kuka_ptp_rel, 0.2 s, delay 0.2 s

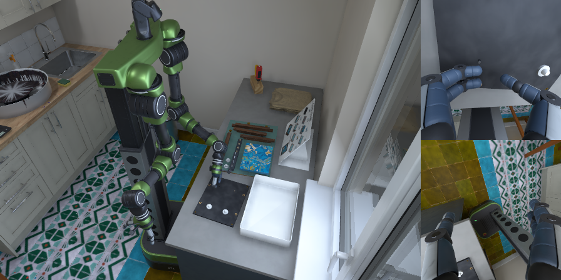R joints 100 -19 125 20 -96 100, 20 -493 196, -35 -1 -94, -89 32 33, 126, tips 0 -75 146, 12 74 147, -12 74 147. L joints -33 -9 87 51 -63 97, 321 -46 44, -2 -16 -99, -12 -98 16, 28, tips 0 24 130, 12 -22 131, -12 -22 130. Torso joints 799. Base. Camera 491 -1180 1443, -12 73 -67, 99 14 -3

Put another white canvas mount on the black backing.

L: PTP_REL {A1 9.71, A2 -0.63, A3 1.32, A4 -0.78, A5 -7.73, A6 -5.70}
L: GRIP(27.9)
